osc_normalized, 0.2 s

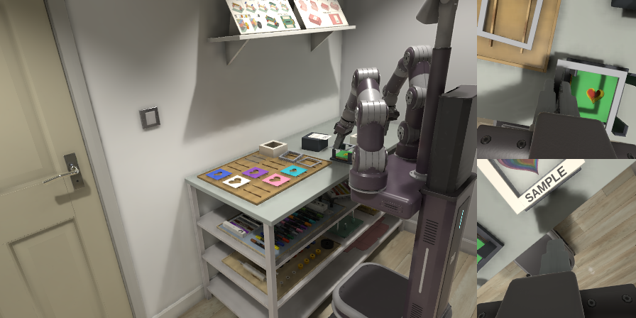R 270 -373 914, 9 -5 -99, -48 -88 -1, 0. L 376 -109 896, 34 2 -94, 6 -100 0, 9. Base. Camera -432 1190 1445, 72 -58 -37, -65 -75 -8

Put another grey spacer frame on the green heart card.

[0.000, 0.000, 0.000, 0.000, 0.000, 0.000, 1.00, -0.018, -0.025, 0.005, 0.004, 0.005, 0.002, 0.83, 0.000, 0.000, 0.000]
